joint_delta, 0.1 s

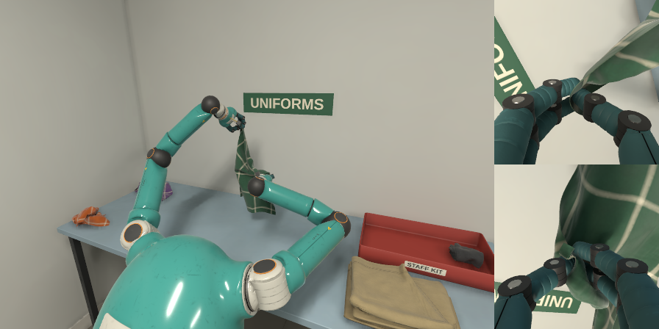R joints 120 53 -52 121 34 -87 -43, 602 -4 286, 93 28 -25, -37 84 -39, 0, tips 0 -7 146, 12 4 148, -12 6 147. L joints 160 57 -67 71 -107 89 -161, 645 135 511, 87 -6 -49, -42 43 -80, 0, tips 0 4 146, 12 -4 146, -12 -5 148. Torso joints 303. Base. Camera -437 -462 735, 84 44 -32, 46 -89 -3

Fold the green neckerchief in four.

R474452493493420503576501t500514493i500487494m500490495 L502497500491491479465500t500484491i500512494m500516492 B500500500
